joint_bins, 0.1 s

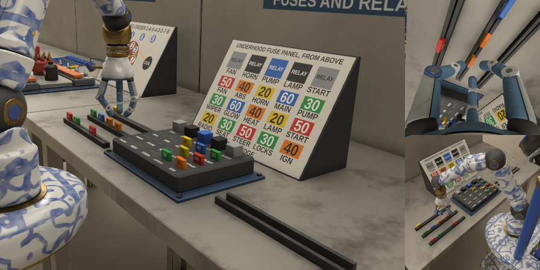R joints -27 23 10 102 -5 56 39, 430 252 949, 0 -1 -100, 100 0 0, 31, tips 0 -24 146, 21 12 146, -20 12 147. Torso joints 496. Base. Camera -113 -846 1258, 58 76 -29, 80 -60 3

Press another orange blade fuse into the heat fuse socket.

128 128 128 128 128 128 128 55 128 128 128 128 128 128 128 128 128 128 128 128 128
